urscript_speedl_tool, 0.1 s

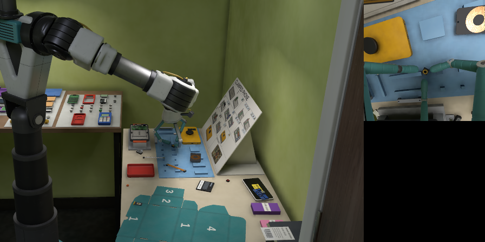R 5 881 1755, 10 99 13, -59 16 -79, 28, tips 0 -21 168, 18 10 168, -18 10 168. Base. Camera 1677, 2 39 92, 100 -4 0

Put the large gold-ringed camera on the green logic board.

speedl(in_tool([0.003, -0.008, 0.036, 0.00, -0.02, -0.12]), a=5)
rq_move(226)
set_thumb([0.000, 0.032, -0.030])
set_index([-0.049, -0.035, -0.035])
set_middle([0.054, -0.035, -0.035])
set_base([0.000, 0.000, 0.00])
